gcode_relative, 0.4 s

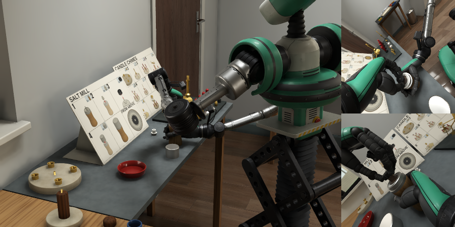R 426 285 65, 2 99 -10, 100 -2 5, 1, tips 14 36 121, 21 58 123, 5 44 120, -11 50 118, -28 89 109. L 424 245 139, 0 0 -100, -35 94 0, 22, tips 15 -25 125, 24 -62 126, 6 -62 126, -10 -40 66, -21 -38 59. Base. Camera -1098 1409 899, 75 -56 -37, -60 -80 0

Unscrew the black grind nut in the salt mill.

T1 G91 G1 X0.0 Y0.0 Z0.0 A0.0 B0.0 C0.0 S0.0
T1 M100 (index) 0.6 1.2 0.5
T1 M100 (ring) -1.0 1.0 0.5
T2 G91 G1 X0.2 Y0.9 Z-0.1 A-0.1 B0.1 C9.1 S2.9
T2 M100 (thumb) 3.1 -19.9 -7.0
T2 M100 (index) -2.1 9.6 -4.8
T2 M100 (middle) -0.9 14.0 -4.6
T2 M100 (ring) 0.0 0.0 -2.7
T2 M100 (little) 0.5 -0.1 -2.4
